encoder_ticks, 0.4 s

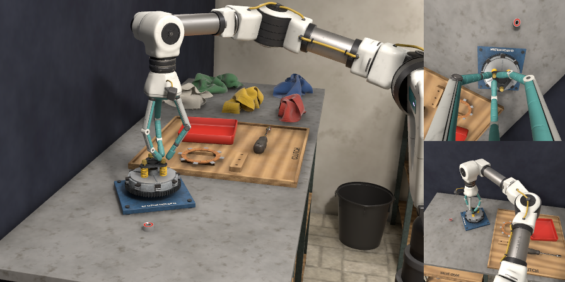R joints 112 16 -100 65 -74 91 -133, 637 7 114, 0 0 -100, 100 2 0, 12, tips 0 -12 199, 10 6 199, -12 6 199. Torso joints 258. Base. Camera 274 1241 609, 18 -92 -34, -98 -20 2
3328,2231,910,2792,1202,3087,538,12,0,-12,199,10,6,199,-12,6,199,258,0,0,2048

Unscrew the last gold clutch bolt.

3356,2227,856,2795,1249,3057,1244,15,0,-14,199,12,7,199,-12,7,199,258,0,0,2048
